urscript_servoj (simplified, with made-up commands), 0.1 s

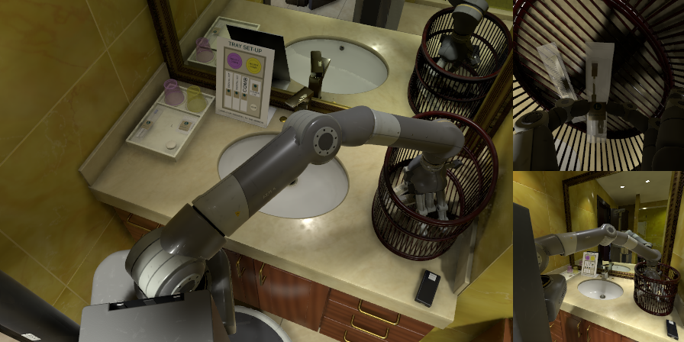R joints 53 75 -34 52 16 72 73, 331 -678 66, -3 -1 -100, -100 -9 3, 25, tips 0 -26 158, 30 121 161, 0 22 160, -30 121 160. Torso joints 865. Base. Camera -277 -169 1184, 57 -3 -82, -12 -99 -5
servoj([0.9296, 1.3050, -0.5885, 0.9098, 0.2716, 1.2654, 1.2665])
rq_move(214)
set_thumb([0.000, -0.026, 0.158])
set_index([0.030, 0.121, 0.161])
set_middle([0.000, 0.022, 0.160])
set_ring([-0.030, 0.121, 0.160])
set_torso([0.865])
set_base([0.000, 0.000, 0.0000])

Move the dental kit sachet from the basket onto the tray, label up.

servoj([0.9236, 1.2554, -0.6072, 0.8921, 0.2273, 1.3497, 1.2515])
rq_move(218)
set_thumb([0.000, -0.026, 0.157])
set_index([0.030, 0.123, 0.158])
set_middle([0.000, 0.020, 0.159])
set_ring([-0.030, 0.123, 0.158])
set_base([0.000, 0.000, -0.0003])
